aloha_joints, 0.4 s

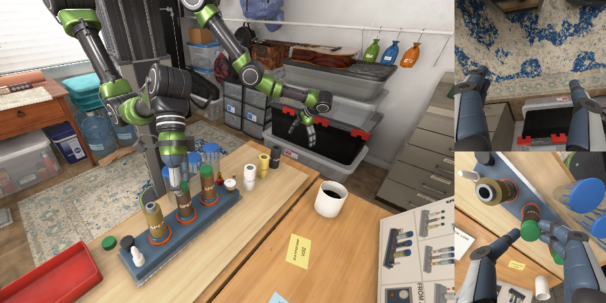R joints -13 26 97 -25 -90 -147, 640 -144 1016, 0 -1 -100, -88 47 0, 28, tips 0 -24 146, 12 21 147, -12 21 147. L joints 41 34 46 -26 -110 -43, 441 593 790, 0 0 -100, -100 0 0, 126, tips 0 75 145, 12 -74 147, -12 -74 147. Torso joints 658. Base. Camera 1014 -248 1383, -68 44 -59, 55 84 -1
[0.713, 0.585, 0.805, -0.462, -1.918, -0.753, 1.00, 0.000, 0.075, 0.145, 0.012, -0.074, 0.147, -0.012, -0.074, 0.147, -0.219, 0.455, 1.693, -0.438, -1.576, -2.563, 0.22, 0.000, -0.024, 0.146, 0.012, 0.021, 0.147, -0.012, 0.021, 0.147, 0.658, 0.000, 0.000, 0.000]

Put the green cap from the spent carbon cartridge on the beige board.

[0.713, 0.584, 0.808, -0.462, -1.919, -0.754, 1.00, 0.000, 0.075, 0.145, 0.012, -0.074, 0.147, -0.012, -0.074, 0.147, -0.194, 0.466, 1.760, -0.425, -1.638, -2.614, 0.09, 0.000, -0.014, 0.143, 0.012, 0.016, 0.145, -0.012, 0.013, 0.145, 0.658, 0.000, 0.000, 0.000]
